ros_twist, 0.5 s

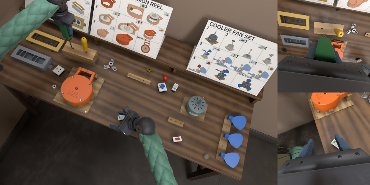R 670 -23 101, 7 72 -69, 99 -11 -1, 72. L 935 392 268, 0 0 -100, -4 -100 0, 42. Base. Camera 350 -184 1201, 42 10 -90, 41 -91 9

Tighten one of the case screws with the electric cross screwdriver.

right_twist: {linear: {x: 0.000, y: 0.000, z: 0.000}, angular: {x: 0.00, y: 0.00, z: 0.00}}
right_gripper: {position: 0.072}
left_twist: {linear: {x: -0.107, y: -0.086, z: 0.000}, angular: {x: -0.01, y: 0.00, z: -0.72}}
left_gripper: {position: 0.032}
cmd_vel: {linear: {x: 0.000, y: 0.000}, angular: {z: 0.000}}
